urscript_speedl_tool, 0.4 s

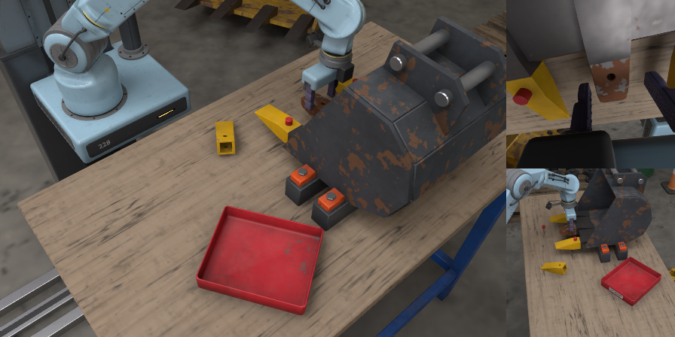R 173 711 855, -1 100 0, -77 -1 -63, 58. Camera 803, 0 75 66, 100 0 0

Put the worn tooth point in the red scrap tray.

speedl(in_tool([0.003, 0.009, 0.078, 0.00, 0.00, 0.00]), a=5)
rq_move(50)
